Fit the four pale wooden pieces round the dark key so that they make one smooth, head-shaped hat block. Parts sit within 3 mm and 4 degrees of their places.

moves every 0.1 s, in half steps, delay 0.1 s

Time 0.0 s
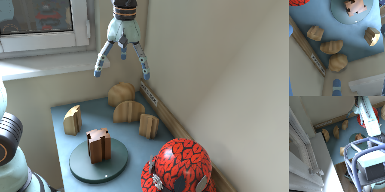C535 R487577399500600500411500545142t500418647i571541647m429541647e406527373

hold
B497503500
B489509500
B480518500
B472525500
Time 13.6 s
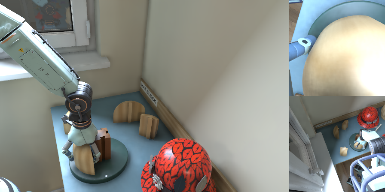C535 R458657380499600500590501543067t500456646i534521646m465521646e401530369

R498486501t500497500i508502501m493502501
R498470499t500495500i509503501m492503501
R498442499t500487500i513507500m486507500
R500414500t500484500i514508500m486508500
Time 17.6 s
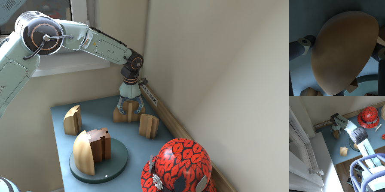C535 R493654446501600501523501403053t500455646i524519645m478519645e430555397

Rt500527492i497483496m509481493
Rt500527493i489485494m511483492
R500498500
R500484500
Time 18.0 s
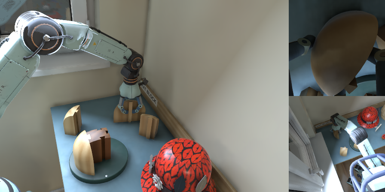C535 R493654445501600501523501403045t500455646i517518642m487518642e430555396

R500466500
R501436498500502500500
R500408492500506500500
R495390474500518500500
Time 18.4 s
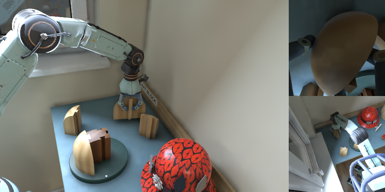C535 R493647445501600501522501402044t500455647i515518642m488518642e429553395

R488390451501534502500
R483400424502554501500
R479420404502568499500
R476446392502576499500i492484493m509483493
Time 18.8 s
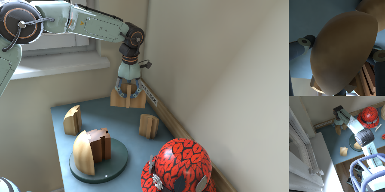C535 R491625435501600502498502400043t500455647i515518642m488517642e421543386

R476474392500576500500
R476492392500576500500
R476498392500578500500
R478500398500572500500
